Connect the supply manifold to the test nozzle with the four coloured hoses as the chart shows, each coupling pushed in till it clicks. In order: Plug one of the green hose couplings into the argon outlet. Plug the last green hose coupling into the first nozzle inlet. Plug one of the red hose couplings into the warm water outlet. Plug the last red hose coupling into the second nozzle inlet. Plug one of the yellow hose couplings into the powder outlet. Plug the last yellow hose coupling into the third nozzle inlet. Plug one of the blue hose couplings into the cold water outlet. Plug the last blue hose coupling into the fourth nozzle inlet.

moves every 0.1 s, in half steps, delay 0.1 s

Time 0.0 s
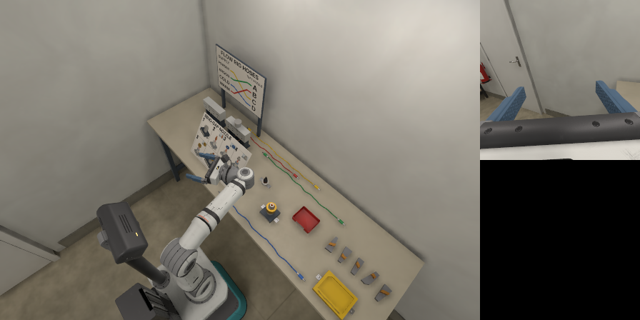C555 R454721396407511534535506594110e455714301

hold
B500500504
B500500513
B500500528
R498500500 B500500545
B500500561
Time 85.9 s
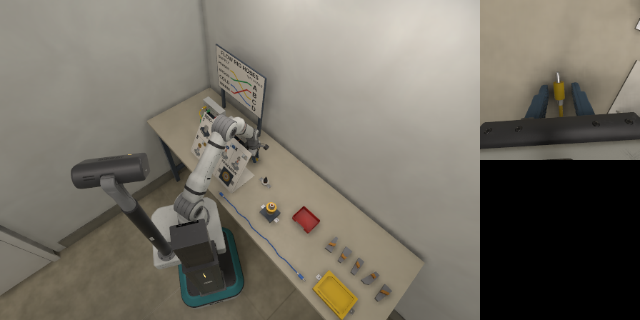C555 R529836484516598493463500407035e486708437

hold
R500502500500500500465
hold
hold
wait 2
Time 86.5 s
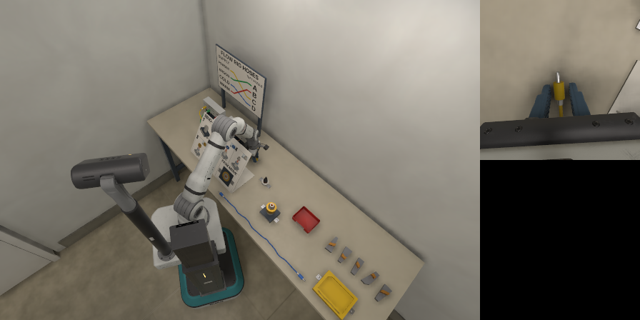C555 R529836484516598493463500407023e486708437

hold
hold
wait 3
R500478504500496500500
R498452508500490500500
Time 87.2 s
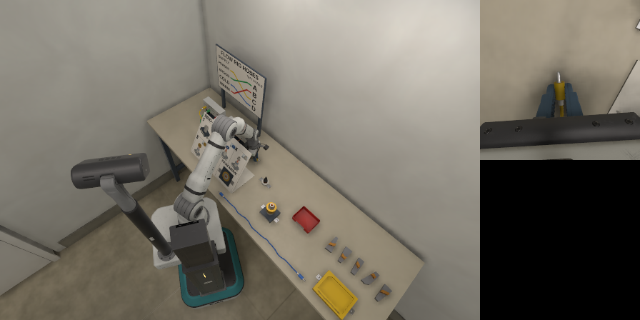C555 R529836484516598493463500407014e486708437

R494420514500476502500
R486400518500462502500
R468392518502448504500
R446392519500440504500
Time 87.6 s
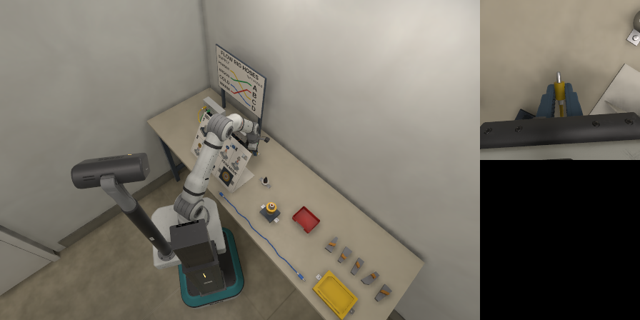C555 R528820487516599496480500402014e480700431

R424406523500434504500
R408426529498432506500
R406452549498436506500
R413476567498442504500
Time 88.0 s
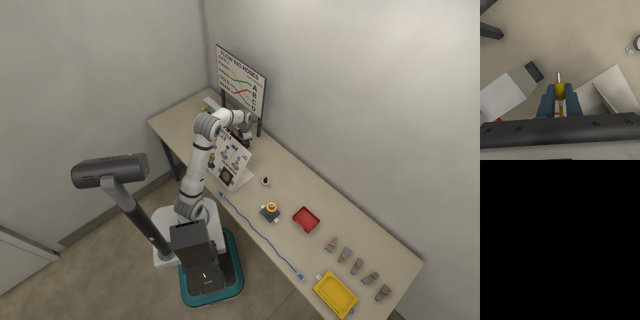C555 R512800492513599504528500404014e469689422

R427494571498452504500
R443500563500464504500
R460500548500476502500
R474500534500484500500
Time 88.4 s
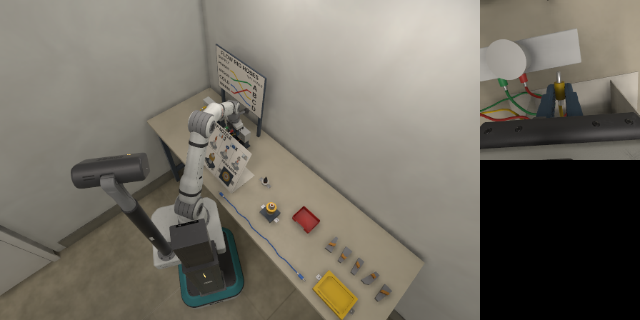C555 R496797507509599506561499421014e463691427

R486502518
hold
hold
hold
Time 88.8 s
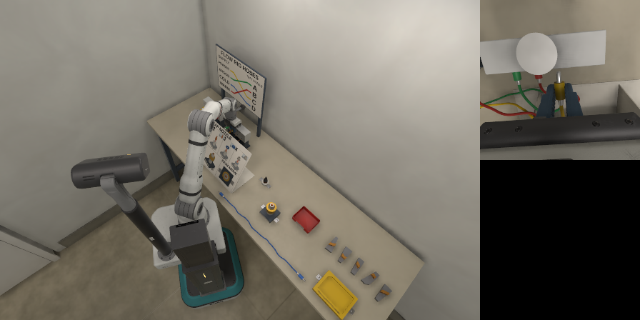C555 R493797511508599507567499426014e462693430

hold
R498516498
R496532496502498500500
R496540496
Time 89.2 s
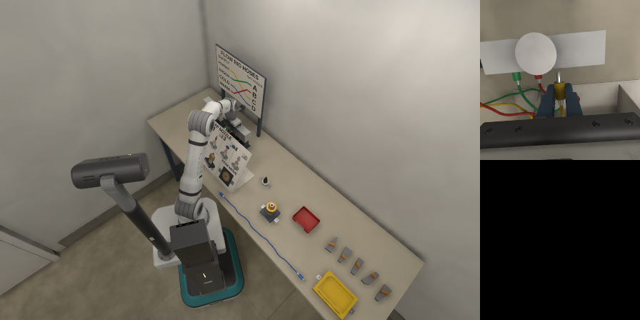C555 R493798511508599507567499425014e462693430

R498540496502500498500
R500540498504500496500
R500536500506500494500
R500532500506500494500
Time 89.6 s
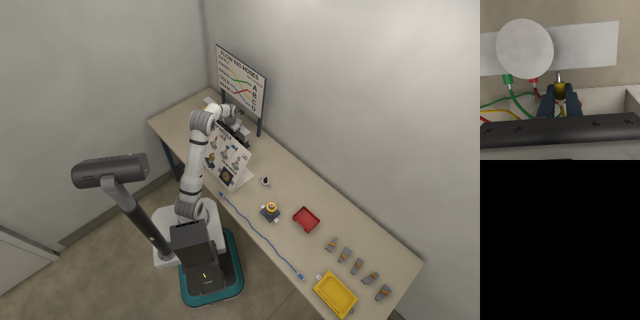C555 R492807511510599509567500426014e463695433

R500526500504500496500
R502516502
R504504504
R508498506
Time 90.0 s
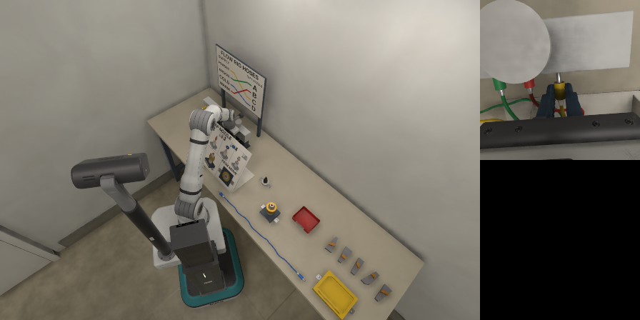C555 R492813511512599512567500426014e463696435

R508498506
R510500508
R512500510
R516498512
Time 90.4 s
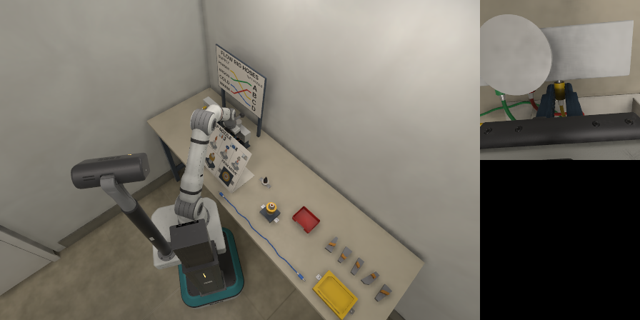C555 R494813512512599512567500426014e464697436

R518498514
R516498512
R518498514
R518498514
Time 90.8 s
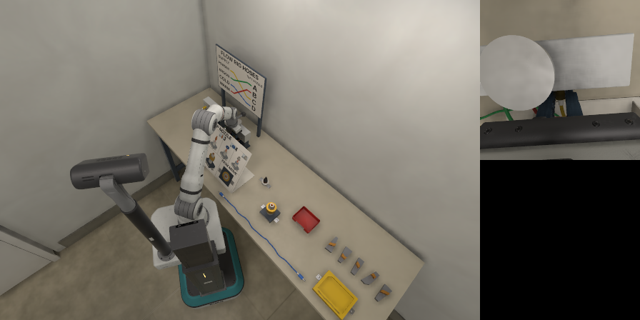C555 R496813514512599511567500426014e465699437

hold
hold
R508498506
R504498502
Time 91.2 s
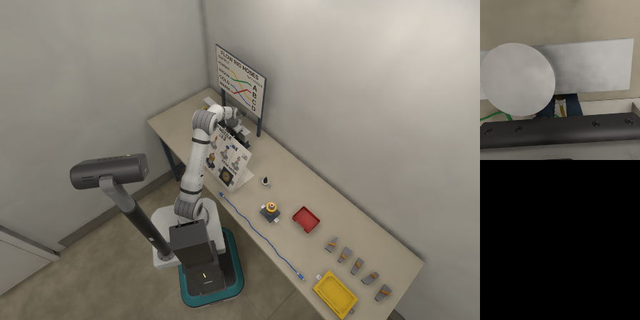C555 R496813514511599510567500426014e465699438

R502498498
R498498496
hold
hold
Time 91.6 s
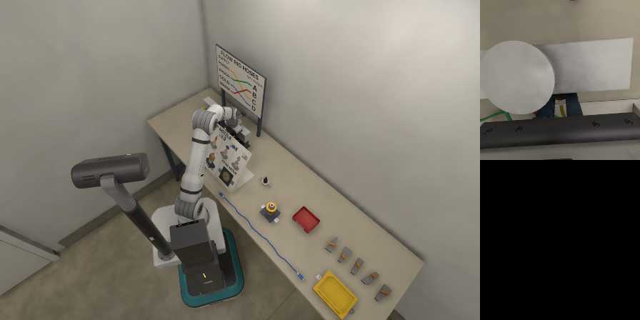C555 R496813514512599512567500426014e465698437

R498498496500500500521
hold
hold
hold
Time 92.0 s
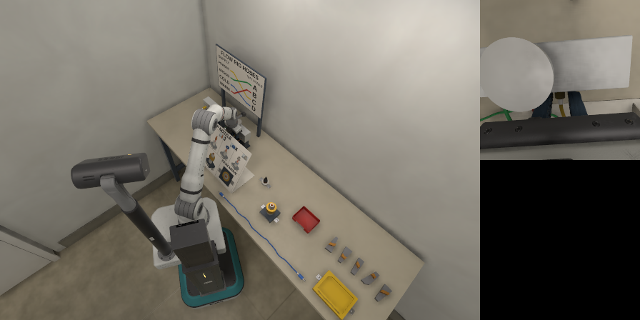C555 R496813514513598512567500426027e465698437

hold
hold
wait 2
R500478498498500502500
R500454496496500504500
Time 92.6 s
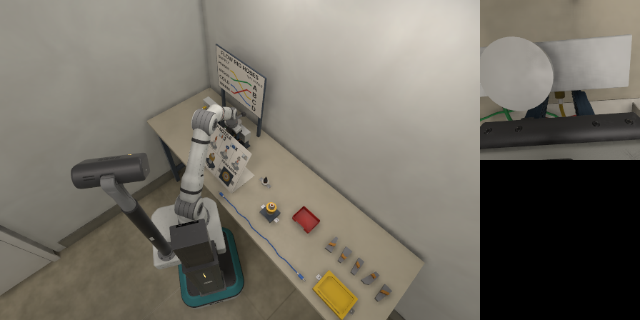C555 R496812514512599512567500426035e465698437

R504442490494500506500
R512446482492502508500
R532462460494508504500
R555478439498514500500
